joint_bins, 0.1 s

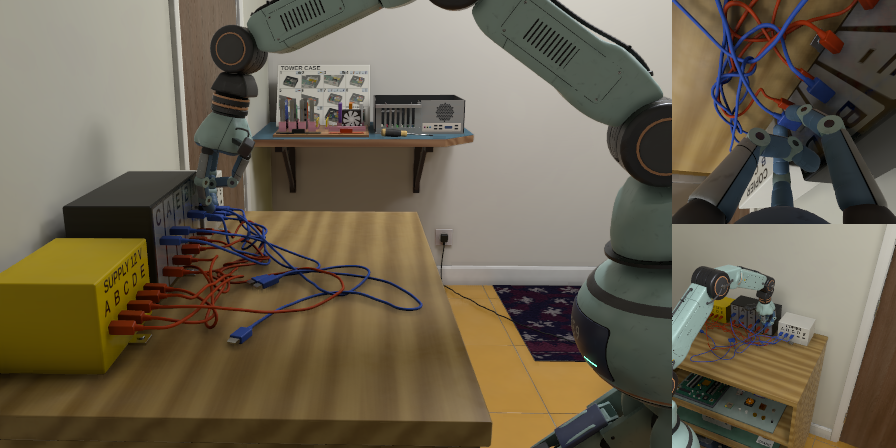R joints 11 35 68 6 54 -15, 633 -106 912, 22 1 -98, 98 3 22, 22, tips 0 28 103, 14 3 148, -14 2 148. Torso joints 185. Base. Camera 405 944 1160, 2 -96 -26, -100 -2 -1

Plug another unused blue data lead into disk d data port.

129 121 142 132 112 124 12 128 128 128 128 128 128 128 128 128 128 128 128 128
